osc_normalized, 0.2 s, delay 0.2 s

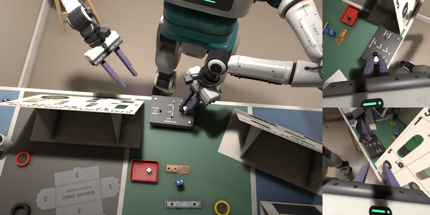R 377 -178 124, 26 65 -72, 93 -38 0, 50. L 401 50 66, 31 -25 -92, -64 -77 -1, 18. Base. Camera 785 84 1023, -35 -12 -93, -31 95 0

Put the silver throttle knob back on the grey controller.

[0.000, 0.000, 0.000, 0.000, 0.000, 0.000, 0.21, 0.004, -0.001, 0.028, 0.000, 0.000, 0.000, 1.00, 0.000, 0.000, 0.000]
